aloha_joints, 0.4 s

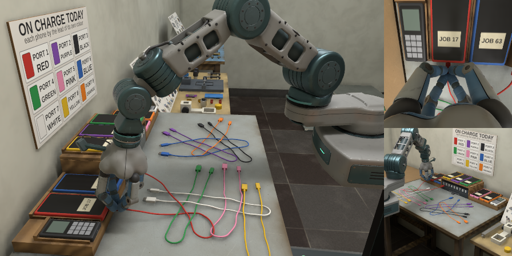R joints -13 -16 50 80 2 39 159, 673 286 53, 17 7 -98, -64 -75 -17, 4, tips 0 -14 157, 14 0 158, 0 9 156, -10 0 156. Torso joints 592. Base. Camera 432 862 530, 11 -90 -42, -99 -12 0
[-0.234, -0.281, 0.866, 1.402, 0.028, 0.686, 2.783, 0.02, 0.000, -0.014, 0.157, 0.014, 0.000, 0.158, 0.000, 0.009, 0.156, -0.010, 0.000, 0.156, 0.592, 0.000, 0.000, 0.000]

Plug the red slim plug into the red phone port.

[-0.234, -0.283, 0.864, 1.404, 0.029, 0.682, 2.784, 0.14, 0.000, -0.021, 0.158, 0.021, 0.000, 0.157, 0.000, 0.020, 0.157, -0.019, 0.000, 0.157, 0.592, 0.000, 0.000, 0.000]
